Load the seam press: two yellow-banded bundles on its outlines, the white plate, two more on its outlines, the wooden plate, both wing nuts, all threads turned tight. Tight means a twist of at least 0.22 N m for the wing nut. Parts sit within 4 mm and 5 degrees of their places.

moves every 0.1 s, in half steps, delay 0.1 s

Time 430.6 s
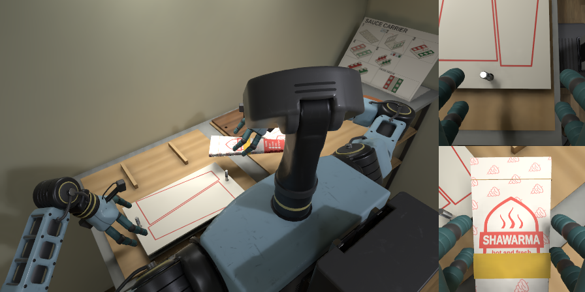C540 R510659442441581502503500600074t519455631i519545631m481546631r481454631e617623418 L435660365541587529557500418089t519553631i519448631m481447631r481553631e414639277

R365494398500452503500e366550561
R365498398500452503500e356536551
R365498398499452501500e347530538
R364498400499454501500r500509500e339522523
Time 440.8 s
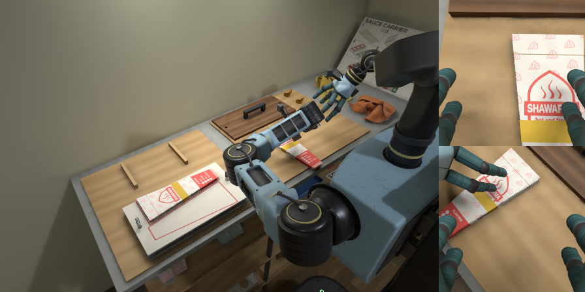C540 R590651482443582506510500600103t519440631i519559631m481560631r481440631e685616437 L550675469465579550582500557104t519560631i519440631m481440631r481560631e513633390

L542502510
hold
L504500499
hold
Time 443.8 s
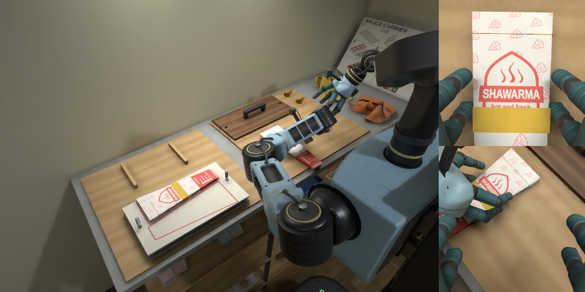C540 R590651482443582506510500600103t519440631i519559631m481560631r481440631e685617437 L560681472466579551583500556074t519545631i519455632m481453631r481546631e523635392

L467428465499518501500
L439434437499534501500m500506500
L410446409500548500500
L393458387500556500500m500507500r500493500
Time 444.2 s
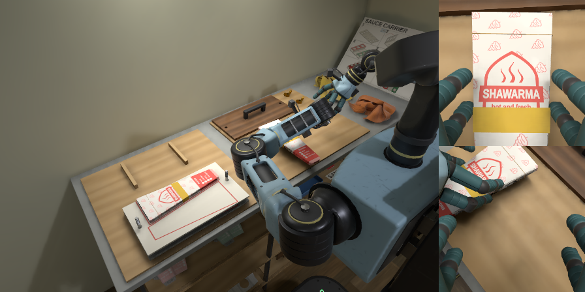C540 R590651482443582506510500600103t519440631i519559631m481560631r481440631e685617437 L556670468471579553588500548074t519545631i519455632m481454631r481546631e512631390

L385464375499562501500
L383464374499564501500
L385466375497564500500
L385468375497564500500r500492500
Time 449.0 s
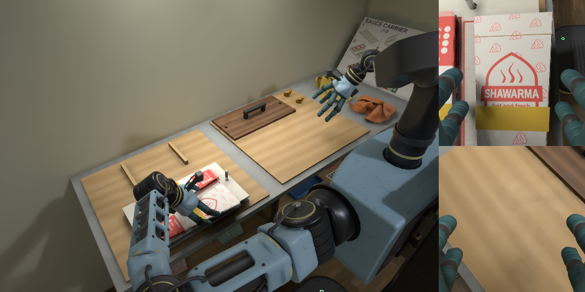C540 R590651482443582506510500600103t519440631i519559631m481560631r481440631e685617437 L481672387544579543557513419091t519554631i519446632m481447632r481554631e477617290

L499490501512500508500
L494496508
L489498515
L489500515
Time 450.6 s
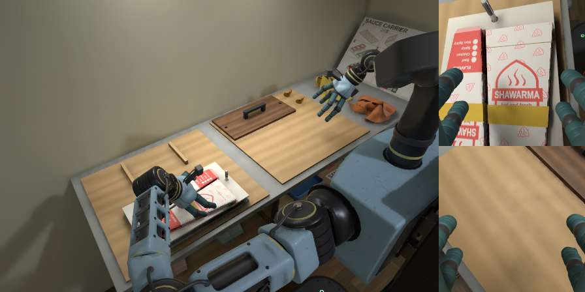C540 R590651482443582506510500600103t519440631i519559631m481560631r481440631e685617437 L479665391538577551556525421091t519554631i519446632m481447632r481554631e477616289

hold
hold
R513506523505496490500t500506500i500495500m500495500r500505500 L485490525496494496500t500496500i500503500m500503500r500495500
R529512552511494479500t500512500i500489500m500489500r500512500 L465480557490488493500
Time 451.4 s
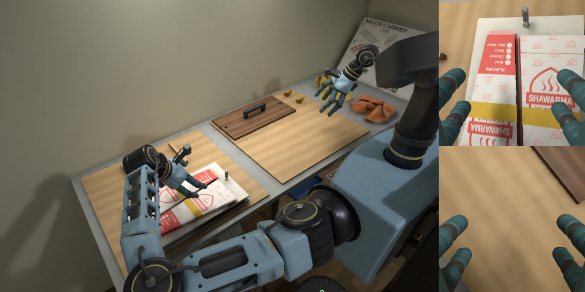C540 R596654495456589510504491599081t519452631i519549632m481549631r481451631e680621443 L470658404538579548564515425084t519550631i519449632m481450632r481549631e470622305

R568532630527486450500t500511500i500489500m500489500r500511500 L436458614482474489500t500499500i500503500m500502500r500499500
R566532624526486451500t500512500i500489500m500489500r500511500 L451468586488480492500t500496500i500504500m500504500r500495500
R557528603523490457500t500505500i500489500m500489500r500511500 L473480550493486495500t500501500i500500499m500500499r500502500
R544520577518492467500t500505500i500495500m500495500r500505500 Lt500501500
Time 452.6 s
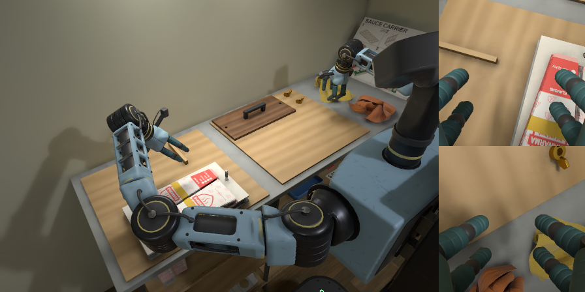C540 R614663529495596529482471594042t519471631i519529631m481530631r481471631e664627454 L457650428537581544577500436080t519548631i519452631m481452631r481547631e467621334

hold
B500500504
B501501515
B501501531
L497500497 B501501546
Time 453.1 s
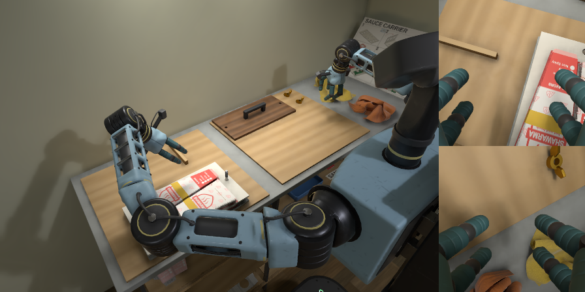C540 R609663530494596529480471593042t519471631i519529631m481530631r481471631e661627455 L455650424536582545579500438080t519548631i519452631m481452631r481547631e467621332

B502501558
B503502566
B502502570
B502502570
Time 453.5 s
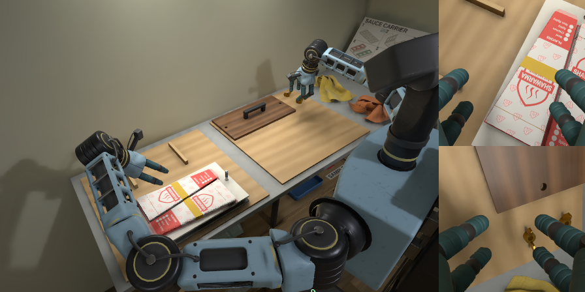C540 R575663530489596527464471588042t519471631i519529631m481530631r481471631e642627465 L441650398527582551588500453080t519548631i519452631m481452631r481547631e470621312

B502502566
B502502557
B501501544
B501500529
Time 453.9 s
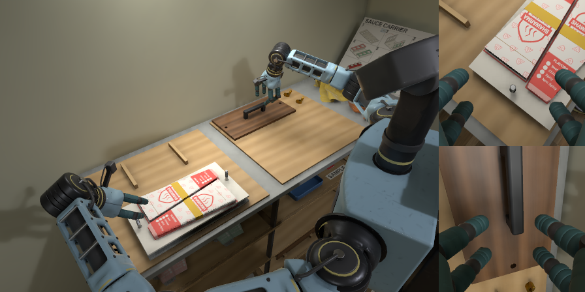C540 R540663523484596525448471580042t519471631i519529632m481530631r481471631e617627472 L433650369517581555596500470080t519548631i519452631m481452631r481547631e477621289

B501500513
L504498502499500501500
R503500500
hold
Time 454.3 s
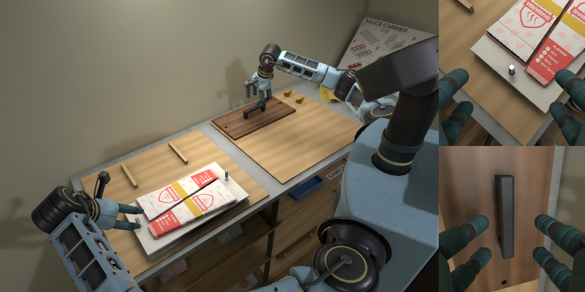C540 R534663521483596524445471578042t519471631i519529632m481530631r481471631e609627473 L432650364515582556597500474080t519548631i519452631m481452631r481547631e480621283

hold
hold
hold
R504518499 L503518500
R506534500 L503534500
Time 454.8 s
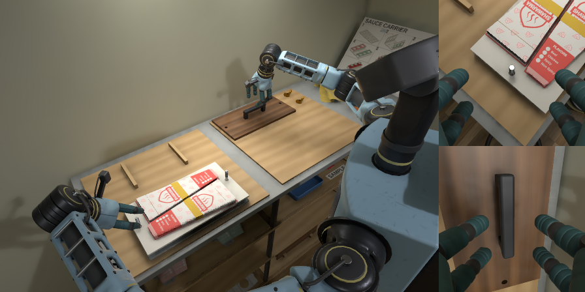C540 R534663521483596524445471578042t519471631i519529632m481530631r481471631e610627473 L432650364515582556597500474080t519548631i519452631m481452631r481547631e480621283

R504532499 L503532500
L501518499
hold
R503500497
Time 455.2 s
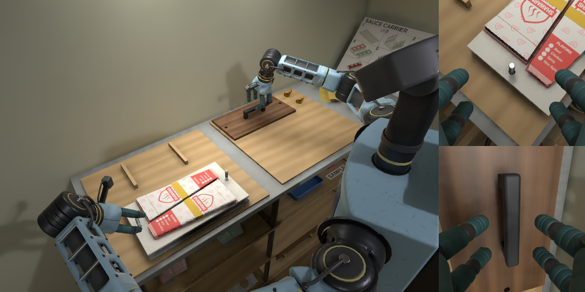C540 R534668521483596524445471578042t519471631i519529632m481530631r481471631e611628473 L432655364515582556597500474080t519548631i519452631m481452631r481547631e480623283

hold
R501500499t500504501i500494500m500494500r500505500
R499510501
R497522506t500505501i500494500r500505500
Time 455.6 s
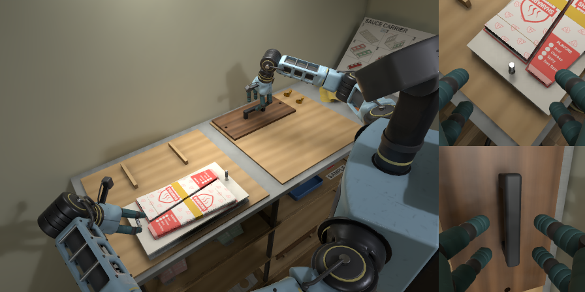C540 R534668521483596524445471578038t519473631i519527632m481527631r481472631e611628473 L432655364515582556597500474080t519548631i519452631m481452631r481547631e480623283

R495528507t500506500i500494500m500494500r500506500
R495528507t500506500i500494500m500494500r500506500
R496522504t500507500i500494500m500494500r500506500
R499514501t500506500i500494500m500494500r500506500
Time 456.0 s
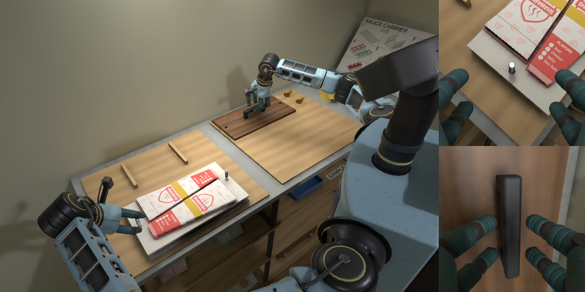C540 R533673523484596524445471578025t519479632i519520631m481521631r481479631e610629473 L432655364515582556597500474080t519548631i519452631m481452631r481547631e480623283

R500508500t500506500i500494500m500494500r500506500
Rt500507500i500494500m500494500r500506500
Rt500501500i500499500m500499500r500506500
Rt500510495i500484493m500485493r500514494
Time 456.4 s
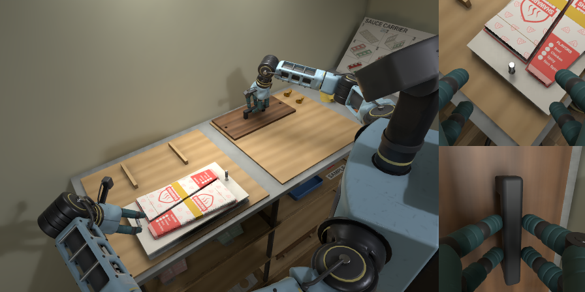C540 R533675523483596524445471578016t519485632i519517632m481517632r481484632e609630473 L432655364515582556597500474080t519548631i519452631m481452631r481547631e480623283

R500502500500502500500t500519490i500470483m500470484r500527485
Rt500526485i500460473m500461474r500536476
Ri500461474m500462475
R501494499t500524487i500462475r500534478
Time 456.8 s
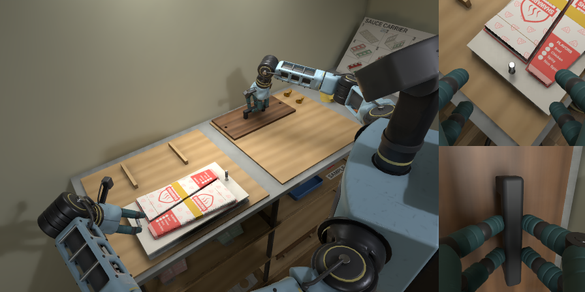C540 R533675523484596524446471579012t519487630i519515631m481515631r481487630e609630473 L432655364515582556597500474080t519548631i519452631m481452631r481547631e480623283

R501476499
R500452494
R491432478
R481428453
R462438421499500501500
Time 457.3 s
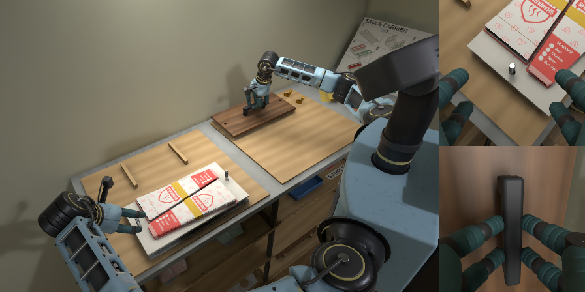C540 R532670523484596524446471579012t519487630i519515631m481515631r481487630e609629473 L432655365515582555597500474080t519548631i519452631m481452631r481547631e480623283

R449456397497500500500
R441470383
R438476377497500497500
R438478374
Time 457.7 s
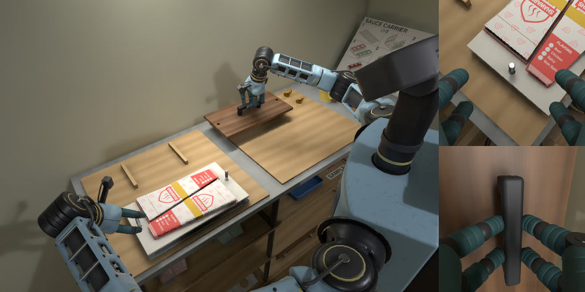C540 R525661507484596523446472579012t519487630i519515631m481515631r481487631e605628473 L432655364515582555597500474080t519548631i519452631m481452631r481547631e480623283

R438476374
R438478374497500500500
R438478377
R438478377496500498500
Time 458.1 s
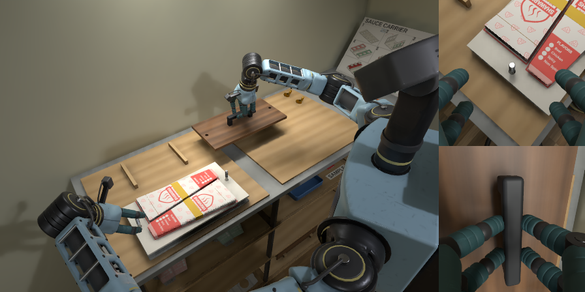C540 R514658486485596522446473579012t519487630i519515631m481515631r481487631e595629472 L432655364515582555597500474080t519548631i519452631m481452631r481547631e480623283

R438478377e416486477
R438476377e422460477
R441476377497498500500e425446474
R441478377e419444466
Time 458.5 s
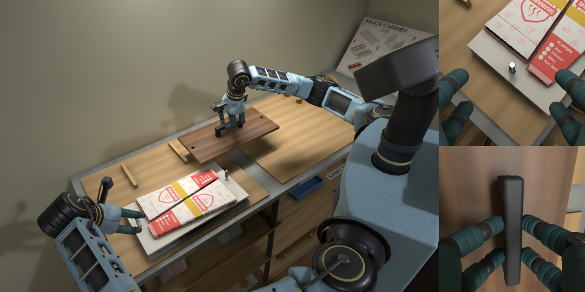C540 R502655465486597521445475580012t519487630i519515631m481515631r481487631e581627469 L432656364515582555597500474080t519548631i519452631m481452631r481547631e480623283

R441482377496500498500e417454457
R440486379e416466444
R440490379
R440492379497500500500
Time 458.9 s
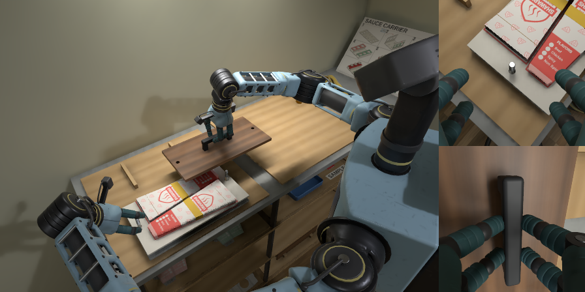C540 R492653443487597519445477580012t519487630i519515631m481515631r481487631e567618462 L432655364515582556597500474080t519548631i519452631m481452631r481547631e480623283

R440494379
R440494379497498500500
R441494377
R441494377497500500500
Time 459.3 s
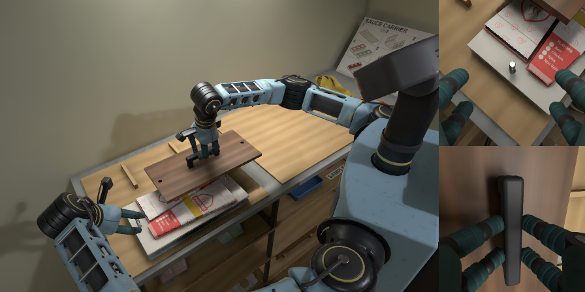C540 R480652422488598518445478580012t519487630i519515631m481515631r481487631e553616448 L432656364515582556597500474080t519548631i519452631m481452631r481547631e480623283

R444496383
R454508406t500523488i500462475r500534477
R469516434
R486514467
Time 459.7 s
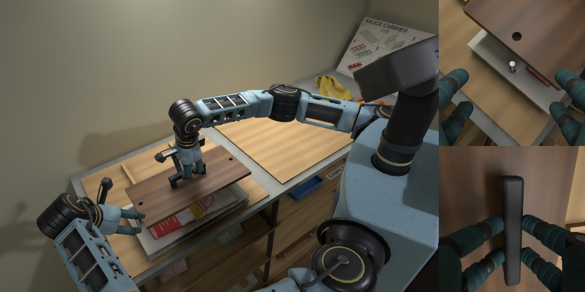C540 R470653402489598517445479581012t519487630i519515631m481515631r481487631e542613429 L432656364515582556597500474080t519548631i519452631m481452631r481547631e480623283

R496506487497498503500
hold
hold
hold
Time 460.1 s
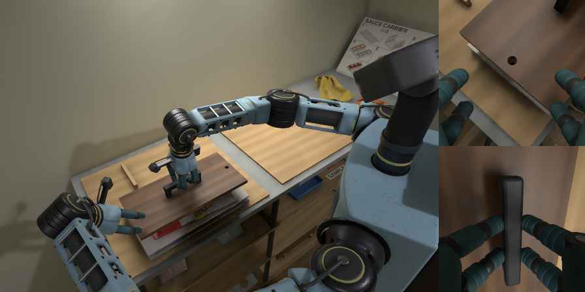C540 R468655397488598517444480581012t519487630i519515631m481515631r481487631e541614425 L432656364515582556597500474080t519548631i519452631m481452631r481547631e480623283

hold
hold
R506496503
R507496505
R507494505
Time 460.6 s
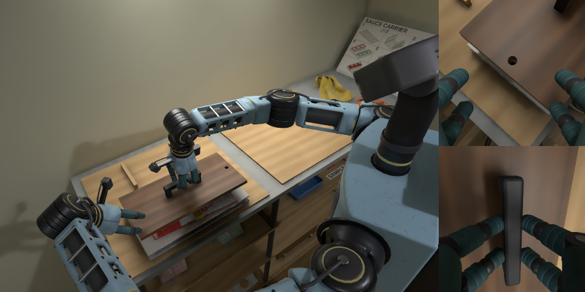C540 R468655398488598516444480581012t519487630i519515631m481515631r481486631e541614425 L432656364515582556597500474080t519548631i519452631m481452631r481547631e480623283

R506494503
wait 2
R504496499
R503500497504500502500
R504506496507500502500
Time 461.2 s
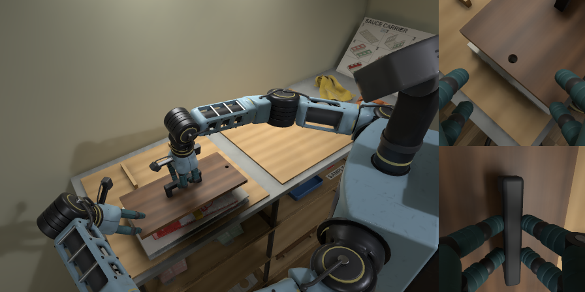C540 R468655398488598516444480581012t519487630i519515631m481515631r481487631e541614426 L432656364515582556597500474080t519548631i519452631m481452631r481547631e480623283

R504508496
R504510499
R503510500
R503510500
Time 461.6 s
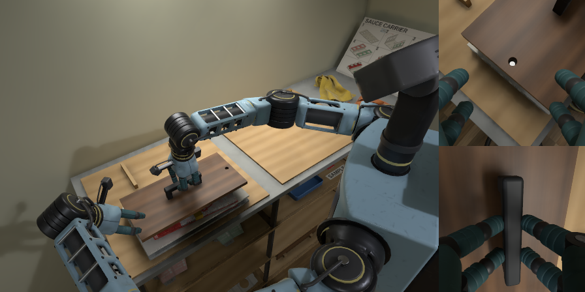C540 R468657397488597519444477580012t519487630i519515631m481515631r481486631e541615425 L432656364515582556597500474080t519548631i519452631m481452631r481547631e480623283

R503508500
R506508500
R506508500
R506510500
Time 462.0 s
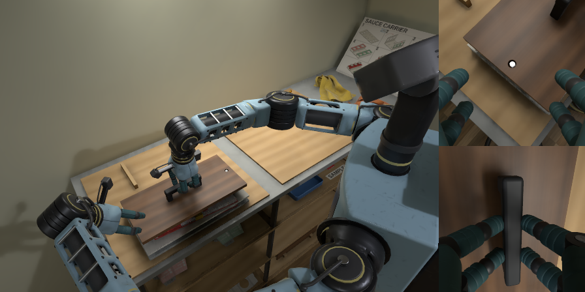C540 R468659397488597519444477580012t519487630i519515631m481515631r481486631e541616425 L432656364515582556597500474080t519548631i519452631m481452631r481547631e480623283

R503510500
R503510500
R503508500
R506508500
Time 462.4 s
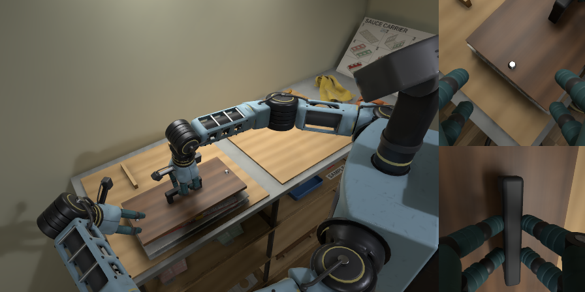C540 R468662397488597519444477580012t519487630i519515631m481515631r481486631e541617426 L432656364515582556597500474080t519548631i519452631m481452631r481547631e480623283

R506508500
hold
hold
hold
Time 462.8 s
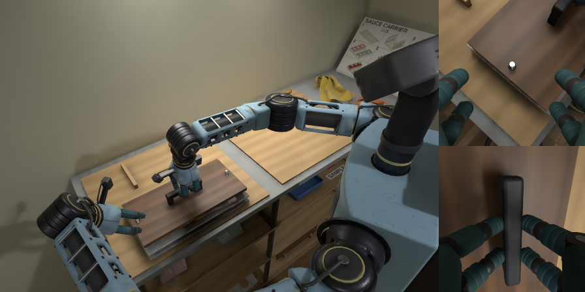C540 R468664397487597519444477580012t519487630i519515631m481515631r481487631e541618426 L432655364515582556597500474080t519548631i519452631m481452631r481547631e480623283

R503502500t500514494i500475487m500476488r500523488
R504496502t500502499i500495498m500496498r500504498
R508470506500504500500t500498500i500502500m500502500r500498500
R518446519500510500500t500497500i500504500m500504500r500497500
R545444554496532498500t500494500i500507500m500506500r500494500
R576464591493554498500t500493500r500493500e542488592
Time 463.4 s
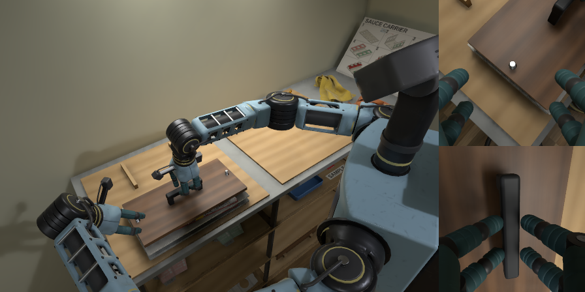C540 R469660398488597519446477581016t519484631i519516631m481516631r481484631e541616427 L432656364515582556597500474080t519548631i519452631m481452631r481547631e480623283

R596486618489570497500e562484617
R604500630487576495500i500502500e579476621
R607508630487578495500m500501500e593484616
R608514629486578497500e601500606
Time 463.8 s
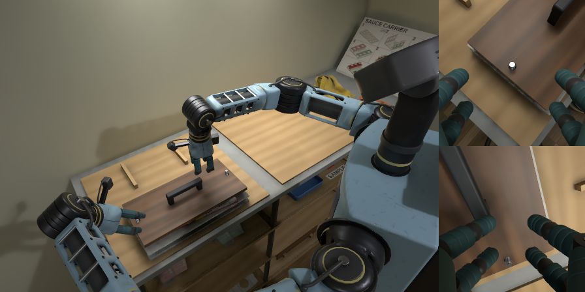C540 R482656416495598517478482596029t519478631i519523631m481522631r481478631e551613445 L432655364515582556597500474080t519548631i519452631m481452631r481547631e480623283

R608516629487578498500
R609516630487578501500
R608516632489578502500
R609518630490578504500
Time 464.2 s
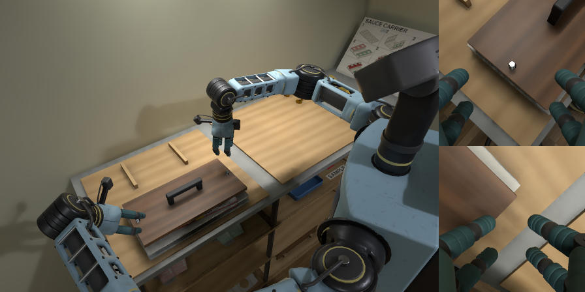C540 R501658438501600510524490597029t519477631i519523631m481522631r481477631e570614463 L432656364515582556597500474080t519548631i519452631m481452631r481547631e480623283

R609518630490578504500
R609518630490578504500 L503498500
R609518630491578505500
R609518630493578507500
